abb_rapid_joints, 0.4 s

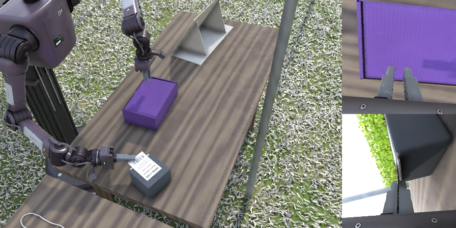R joints -10 19 25 92 -40 7 -67, 568 -372 82, 95 29 -12, -15 8 -99, 0. L joints 110 11 -116 87 -70 21 -21, 502 26 154, 0 1 -100, -11 -99 -1, 15. Torso joints 744. Base. Camera 988 -1054 1156, -23 64 -73, 96 28 -6
T_ROB_R: MoveAbsJ [-10.4,18.8,25.4,91.9,-40.3,6.8,-66.7], vmax, fine, tool0;
T_ROB_R: g_MoveTo 0.2;
T_ROB_L: MoveAbsJ [110.5,10.9,-115.6,87.3,-69.6,20.7,-20.8], vmax, fine, tool0;
T_ROB_L: g_MoveTo 14.6;
Set_torso [744.1];
Set_base [0.0,0.0,0.0];

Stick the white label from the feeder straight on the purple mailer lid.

T_ROB_R: MoveAbsJ [-11.4,18.6,26.1,94.2,-40.5,6.0,-65.7], vmax, fine, tool0;
T_ROB_L: MoveAbsJ [109.7,11.5,-114.7,86.6,-70.3,20.1,-15.9], vmax, fine, tool0;
T_ROB_L: g_MoveTo 0.0;
